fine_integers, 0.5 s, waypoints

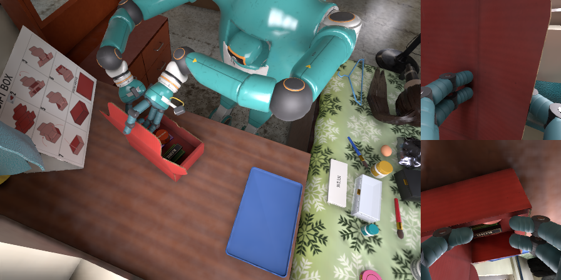R 494 -143 81, 0 57 -82, -98 16 11, 39, tips 0 -28 130, 12 28 131, -12 28 131. L 615 -41 239, 89 0 -46, 46 1 89, 44, tips 0 31 146, 12 -30 146, -12 -30 146. Base. Camera 782 309 796, -43 -27 -86, -62 78 6
49414,-14333,8059,-17096,20703,6445,3923,0,-2841,12976,1151,2778,13081,-1152,2804,13101,61497,-4140,23876,15422,15582,9428,4440,0,3149,14555,1151,-2990,14604,-1151,-3010,14621,0,0,0

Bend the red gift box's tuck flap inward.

49366,-14449,7262,-17081,20736,6556,3967,0,-3033,13079,1151,2500,13095,-1152,2775,13091,60970,-4135,23379,11149,11274,12688,2017,0,1755,14225,1151,-2035,14440,-1152,-2006,14462,5,-22,1
